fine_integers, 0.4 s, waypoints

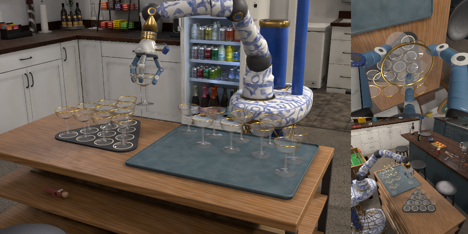R 579 -281 263, 30 0 -95, 74 -63 23, 71, tips 0 -43 146, 37 21 146, -39 22 146. Base. Camera 1927 588 633, -84 -46 -31, -47 88 -2
57888,-28129,26288,26903,12873,4133,7051,0,-4284,14608,3663,2084,14593,-3900,2199,14628,0,0,0

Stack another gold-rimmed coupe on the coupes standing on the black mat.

54904,-39975,26846,26958,12556,4120,5596,0,-3415,14456,2697,1593,14398,-2678,1501,14382,1,7,0
